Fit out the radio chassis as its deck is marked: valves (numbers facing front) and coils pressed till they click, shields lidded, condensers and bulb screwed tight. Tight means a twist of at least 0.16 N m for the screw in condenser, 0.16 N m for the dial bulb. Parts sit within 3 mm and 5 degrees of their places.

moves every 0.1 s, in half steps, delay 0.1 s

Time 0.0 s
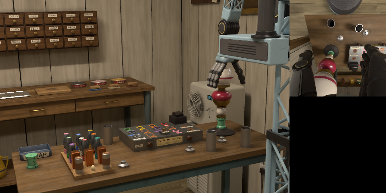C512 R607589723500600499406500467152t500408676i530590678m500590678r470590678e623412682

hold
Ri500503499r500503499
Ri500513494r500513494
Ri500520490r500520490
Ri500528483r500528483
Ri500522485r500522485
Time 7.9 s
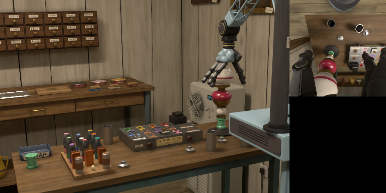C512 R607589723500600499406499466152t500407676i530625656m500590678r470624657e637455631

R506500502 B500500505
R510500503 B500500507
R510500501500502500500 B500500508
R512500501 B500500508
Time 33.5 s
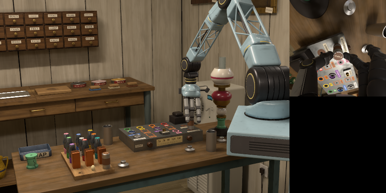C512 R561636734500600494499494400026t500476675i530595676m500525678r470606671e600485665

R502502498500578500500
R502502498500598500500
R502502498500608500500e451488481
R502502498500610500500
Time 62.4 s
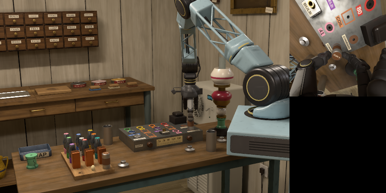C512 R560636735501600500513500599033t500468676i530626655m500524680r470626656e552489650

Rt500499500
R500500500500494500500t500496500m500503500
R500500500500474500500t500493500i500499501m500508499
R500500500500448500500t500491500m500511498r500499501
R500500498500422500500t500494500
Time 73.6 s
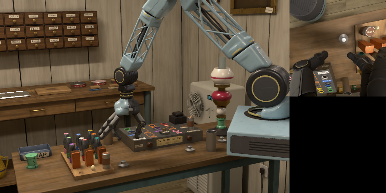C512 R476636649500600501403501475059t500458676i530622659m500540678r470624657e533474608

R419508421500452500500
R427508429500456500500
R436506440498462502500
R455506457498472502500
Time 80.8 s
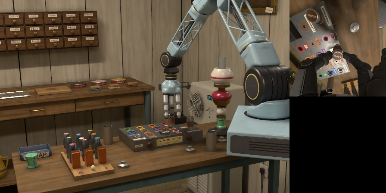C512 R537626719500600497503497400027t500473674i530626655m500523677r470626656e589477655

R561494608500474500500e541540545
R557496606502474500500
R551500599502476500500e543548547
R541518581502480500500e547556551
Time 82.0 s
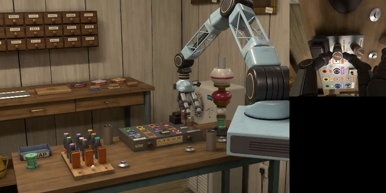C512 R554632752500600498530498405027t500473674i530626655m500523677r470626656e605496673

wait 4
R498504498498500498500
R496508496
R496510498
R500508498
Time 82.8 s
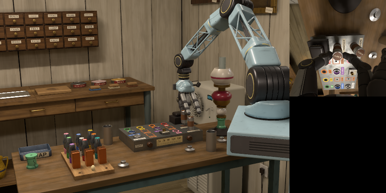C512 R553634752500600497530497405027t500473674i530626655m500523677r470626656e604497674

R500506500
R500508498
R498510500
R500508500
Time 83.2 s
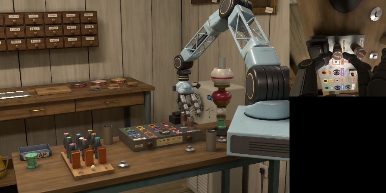C512 R553635752500600497530497405027t500473674i530626655m500523677r470626656e604498675

R500504500
hold
hold
R500502500500520500500
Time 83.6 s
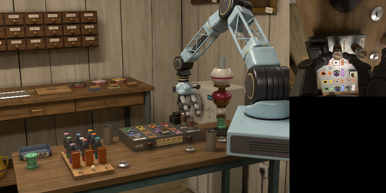C512 R553636752500600497530497405026t500474674i530626655m500523677r470626656e604499675

R500502498500546500500
R500502498500574500500
R498502498500594500500
R498502498502604500500
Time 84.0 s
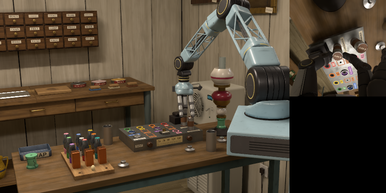C512 R553636752499600497485497401026t500474674i530626655m500523677r470626656e599497673

R498502498502606500500
R498502500502606500500
R498502500500606500500
R498502500500604500500
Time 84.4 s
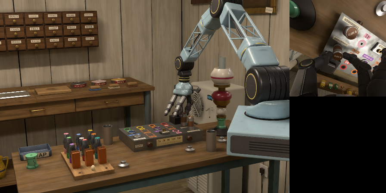C512 R553636752498600499421498438026t500474674i530626655m500523677r470626656e590494670

R498502500502604500500
R498502500502606498500
R498502500502606498500
R498502502502604498500
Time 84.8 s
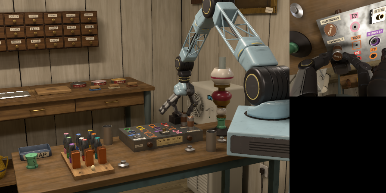C512 R553636752499600500400499508026t500474674i530626655m500523677r470626656e580493666

R498502502502604500500
R498502502502606500500
R498502502500606498500
R498502502500604498500
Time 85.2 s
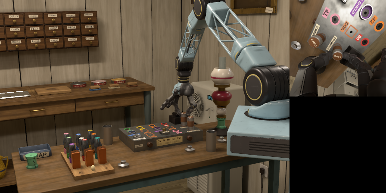C512 R553636752500600501432499574026t500474674i530626655m500523677r470626656e570493663

R500502502502602498500
R500502502502600498500
R500504502500600498500
R500504502500598498500
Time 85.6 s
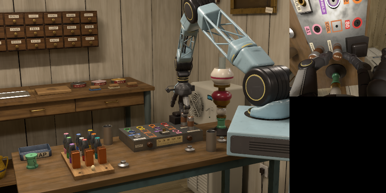C512 R553636752502600501497499600026t500474674i530626655m500523677r470626656e560496660

R500502500500584498500
R500502500500566498500
R500502500500538498500
hold
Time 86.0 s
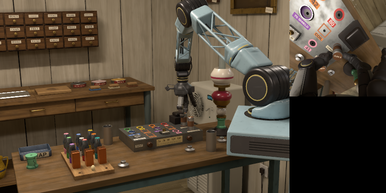C512 R553636752503600500544499590026t500474674i530626655m500523677r470626656e554499659

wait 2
Rt500524490m500461481
R500500500500500500500t500502499m500496499
Rt500499500m500500501
hold
Rt500500499m500499500
R500500500500496500500t500499500m500500499
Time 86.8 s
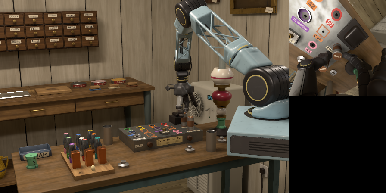C512 R553636752503600500545499589031t500471675i530626655m500526679r470626656e553499659

R500498500498478502500t500496500m500503499
R500496500496454504500t500491501i500499501m500509499r500499501
R502498500496426504500t500491501m500510499e535488512
R502500500498406502500t500495501m500506500
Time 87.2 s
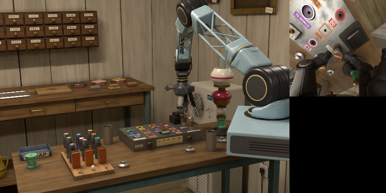C512 R553636752501600499525501597042t500466675i530626655m500531678r470626656e558497660

R500500498498396500500t500499501i500499501m500501501
R500498500498396500500
R500498500500396502500m500499500
R500500500500396502500
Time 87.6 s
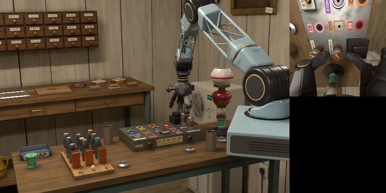C512 R553636752501600499455502589048t500463676i530625656m500534678r470625656e567495663

R500500498498396500500
R500500500498396500500
R500500500498396500500
R502500500500396500500
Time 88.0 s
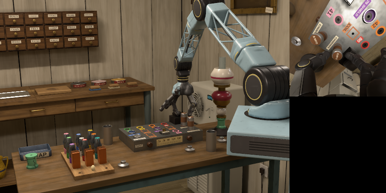C512 R552636752501600499406501535047t500464676i530625657m500534678r470625656e576494666

R500500498500396502500
R500500498498394502500
R502498500498394500500
R500500500500396500500
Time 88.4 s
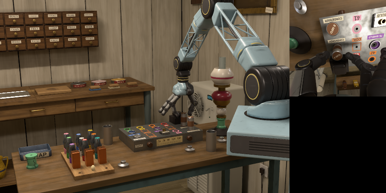C512 R553636752501600499408500462047t500464676i530625657m500534678r470625656e586494669

R500500498500396500500
R502500498498396500500
R502500500498396500500
R500502500498396500500
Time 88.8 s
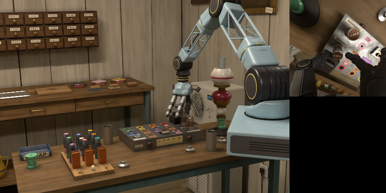C512 R553636752501600499458500409047t500464676i530625657m500534678r470625656e595495672

R500500500500400502500
R500498500500418502500
R502498500500440500500
R500500500498468500500
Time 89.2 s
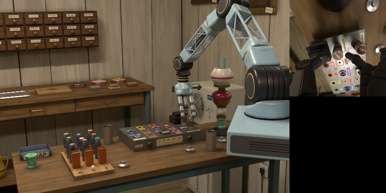C512 R553636752501600499521499402047t500464676i530625657m500534678r470625656e603497674

hold
R500500500500500500500
hold
Rt500502500i500502499m500498500r500501499
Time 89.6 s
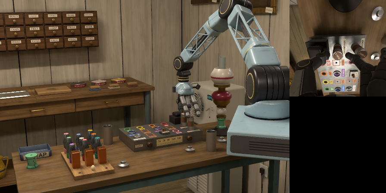C512 R553636752501600499530499405047t500464676i530625657m500534678r470625656e604498674

Rt500508500m500486501
Rm500484500
R500500500m500483499
Rm500481496
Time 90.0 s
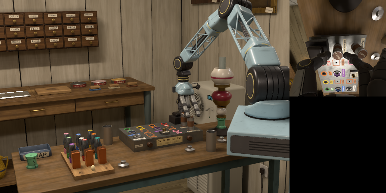C512 R553636751501600499530499404032t500470676i530627655m500525679r470625656e604497674

Rt500502500m500481495
Rt500504499
Rt500505499
Rt500507498
Rt500509498
Rt500510498
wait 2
R500502502500504500500
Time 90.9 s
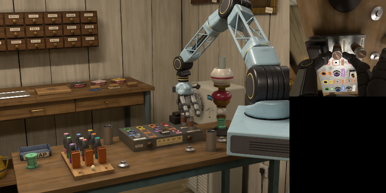C512 R553636751501600499530498404029t500471676i530627655m500523680r470625656e604497674

R500502502502522500500
R498502502502544500500t500501499
R498502502502572500500
R498502502502594500500t500502498
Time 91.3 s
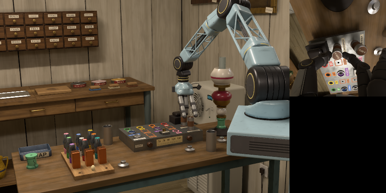C512 R553636751501600499502499400030t500469676i530627655m500522680r470625656e600496673

R498502504502606500500t500504498
R498502504502608500500t500506498
R500502504502606500500t500509498
R500502504502606500500
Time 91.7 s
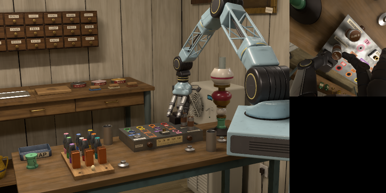C512 R552636751501600499434499425029t500469676i530627655m500522680r470625656e591494670

R502502504502606500500
R502502504502608498500
R502502502500608498500t500503500
R502502502500606498500t500504500e443502484
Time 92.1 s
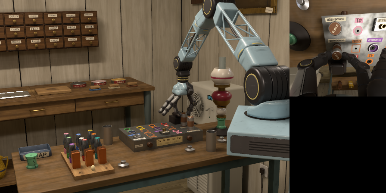C512 R552636752501600499401500489029t500469676i530627655m500521680r470625656e582494668

R504502500502606498500t500507500
R504502500502606498500t500509499
R504504500502608500500t500512498
R504504498500608500500t500513497
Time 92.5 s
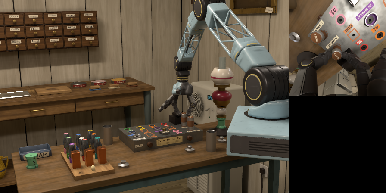C512 R552636752500600499419501559029t500470677i530627655m500522680r470625656e572494664

R504504498500608498500
R502504498500606498500
R502504498500606498500
R502504496500606500500
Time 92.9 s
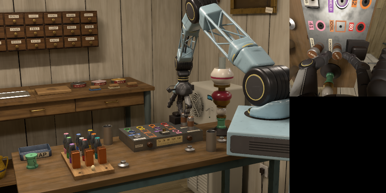C512 R553636752501600499481501598029t500471677i530627655m500523680r470625656e563496662

R502504496500602498500
R500504496500586498500
R500504496500562498500
R500504496500534500500
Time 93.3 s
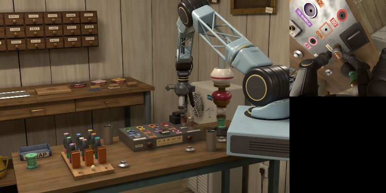C512 R553636752501600499539501592029t500471677i530627655m500523680r470625656e555498660

hold
hold
Rt500500499m500483495
R500502498m500492498
R500500500t500501500m500500501r500501500
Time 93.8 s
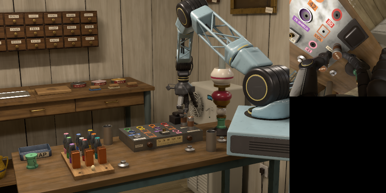C512 R553636753501600499544500590030t500469677i530627655m500523680r470625656e555499659

Rt500501500m500501500
Rt500501500m500501500
R500500498t500499500m500501499
R500500498500498500500m500501499
R500500500500478500500t500495500m500505499
R500500500500452500500t500493499i500499501m500509498r500499501
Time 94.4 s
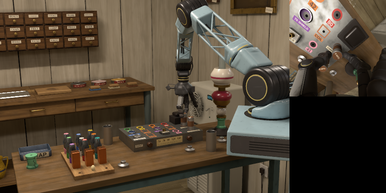C512 R553636752501600499543501590034t500469677i530627655m500526680r470626656e555498660

R500498500500424500500t500492499m500511498
R500498500498406500500t500496499m500506499
R500500500498396500500i500499501m500502500
R498500500498396502500t500502500m500499500
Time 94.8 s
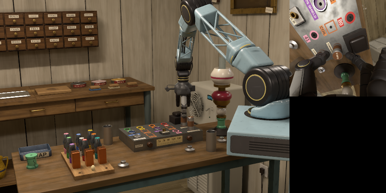C512 R553636752501600499488501599051t500462676i530626656m500536678r470625657e563496662

R498500498498396502500
R500498498500396502500m500499500
R500500500500396500500
R500500500500396500500e537496512
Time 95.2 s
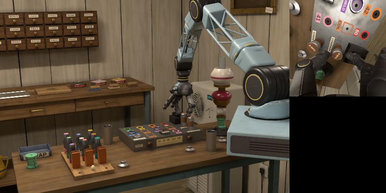C512 R553636752501600499424501565048t500463676i530625657m500535678r470625657e572494665

R500500500498396500500
R500500498498396500500
R500500498498396500500
R500500498498396500500
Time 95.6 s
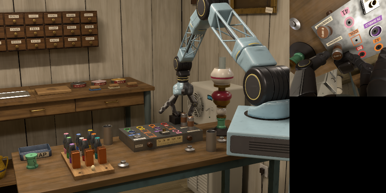C512 R553636752501600499400501497047t500464676i530625657m500534678r470625657e581494667

R500500500498396502500
R502500500500396502500
R502500500500396502500
R500500498500396500500
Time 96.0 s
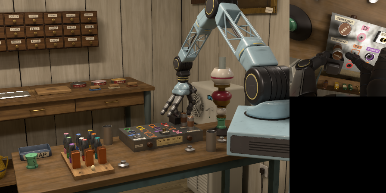C512 R553636752501600499428500430047t500464676i530625657m500534678r470625657e591494670

R500500500498396500500
R502502498498396500500
R502500500498408500500
R500500500500424500500
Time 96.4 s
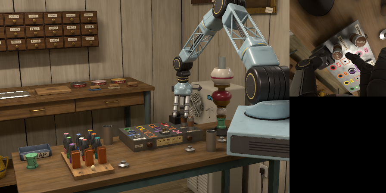C512 R553637752501600499494499400047t500464676i530625657m500534678r470625657e600496673

R498500500500450500500
hold
hold
hold
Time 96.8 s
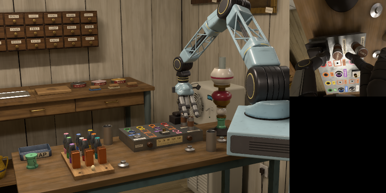C512 R553637752501600499523499403047t500464676i530625657m500534678r470625657e602497674

hold
Rt500508500i500501499m500486500r500501498
Rm500484500
Ri500501499m500483499
Rt500503500m500482497
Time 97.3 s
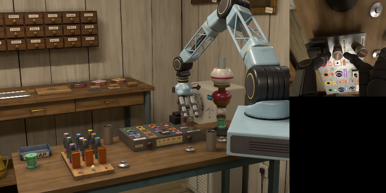C512 R553637752501600499523499403032t500469676i530625657m500525679r470622659e602497674

Rm500481496
Rt500504499
Rt500506498
Rt500508497
Rt500509497
Rt500510496
hold
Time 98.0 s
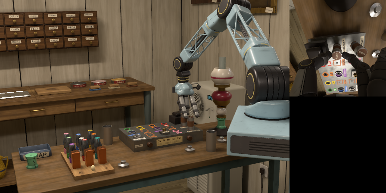C512 R553636751501600498523498403029t500470676i530625657m500523680r470621660e602497674

hold
R498500502502522502500
R498500502502550502500
R498500502502578500500
R498500504502596500500
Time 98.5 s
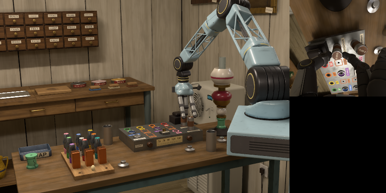C512 R553636751501600498501498400029t500470676i530625657m500522680r470621660e599496673

R498500504502604500500
R500500502502606500500
R500500502502606498500
R500500502502606498500
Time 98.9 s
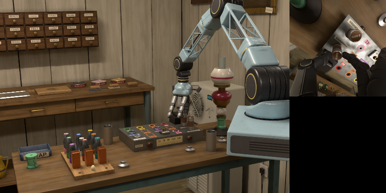C512 R552637751500600498435499424029t500470675i530625657m500522680r470621660e590494670

R500500502502606498500
R502500502502606498500
R502502502502606498500
R502502500502604498500
